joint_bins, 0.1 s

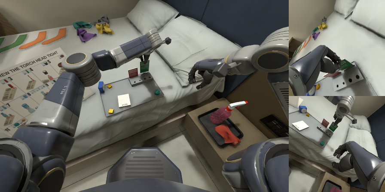R joints 67 80 -53 122 84 -93 24, 402 -217 427, 0 0 -100, 91 42 0, 19, tips 15 30 124, 24 64 126, 6 64 126, -10 40 66, -22 39 59. L joints -5 89 -88 45 48 -80 76, 685 -2 329, 6 3 -100, -92 -40 -7, 0, tips 15 -38 124, 24 -51 126, 5 -52 125, -10 -41 57, -21 -40 52. Torso joints 256. Base. Head 0 54. Camera 106 -1 755, 58 0 -82, 0 -100 0

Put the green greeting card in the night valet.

128 127 127 128 127 128 128 50 128 128 128 128 128 128 128 128 128 128 128 128 128 128 128 127 135 133 125 130 123 122 0 128 128 128 128 128 128 128 128 128 128 128 128 128 128 128 129 128 128 128 128 128
